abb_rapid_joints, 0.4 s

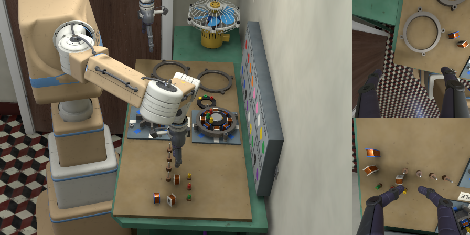R joints 90 57 -115 117 -67 -12 66, 297 -354 916, 0 0 -100, 13 99 0, 29, tips 0 -23 146, 0 22 146. L joints 108 37 -123 119 -64 2 -102, 336 269 988, 0 0 -100, 0 -100 0, 126, tips 0 75 146, 0 -74 147. Torso joints 605. Base. Camera -11 -1385 2049, 21 72 -66, 97 -26 3
T_ROB_R: MoveAbsJ [89.6,56.9,-115.5,117.4,-66.6,-11.9,65.8], vmax, fine, tool0;
T_ROB_R: g_MoveTo 29.2;
T_ROB_R: Set_thumb [0.0,-23.4,145.5];
T_ROB_R: Set_index [0.0,22.4,146.3];
T_ROB_L: MoveAbsJ [108.2,37.4,-122.8,118.8,-64.1,2.0,-102.2], vmax, fine, tool0;
T_ROB_L: g_MoveTo 126.1;
T_ROB_L: Set_thumb [0.0,74.6,146.0];
T_ROB_L: Set_index [0.0,-74.0,146.6];
Set_torso [605.0];
Set_base [0.0,0.0,0.0];

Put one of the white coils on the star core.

T_ROB_R: MoveAbsJ [86.8,62.1,-116.4,112.8,-63.3,-13.0,59.6], vmax, fine, tool0;
T_ROB_R: g_MoveTo 29.3;
T_ROB_R: Set_thumb [0.0,-23.5,145.5];
T_ROB_R: Set_index [0.0,22.5,146.2];
T_ROB_L: MoveAbsJ [108.1,37.3,-122.8,118.7,-64.2,2.0,-102.2], vmax, fine, tool0;
